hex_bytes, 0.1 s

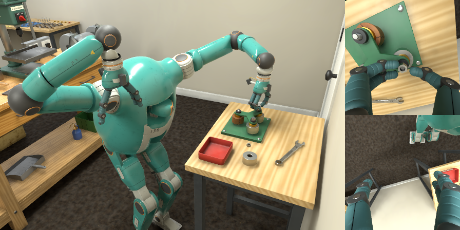R -191 430 789, 0 100 0, 68 0 73, 126, tips 0 -75 146, 12 74 147, -12 74 147. L 378 653 1158, -1 100 1, 79 0 61, 20, tips 0 22 129, 12 -14 131, -12 -16 131. Base. Camera 1591, -3 50 87, 100 5 0

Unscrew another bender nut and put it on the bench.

8008008008008008000008008008008008008008008008007FF7FF8068187F5AA8D0F800800800800800800800800800800800800
